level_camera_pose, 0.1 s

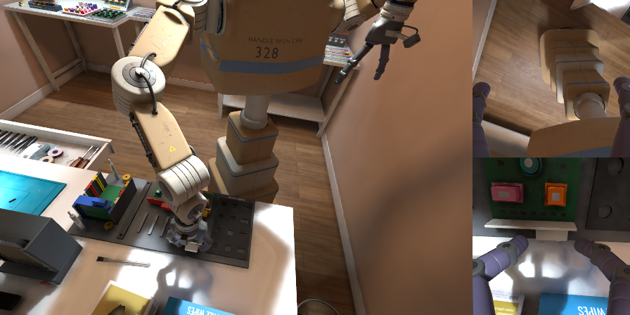R -62 632 243, 0 100 0, 99 0 -14, 48, tips 0 -32 146, 0 32 147. L 381 251 588, 0 100 0, -93 0 -38, 126, tips 0 75 146, 0 -74 147. Base. Camera 689, 8 72 69, 99 -11 0
R484658311500600500599500486048t500500500i500500500 L595563397500600500407500462126t500500500i500500500 B500500500

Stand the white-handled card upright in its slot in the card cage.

R485662311500600500599500485048
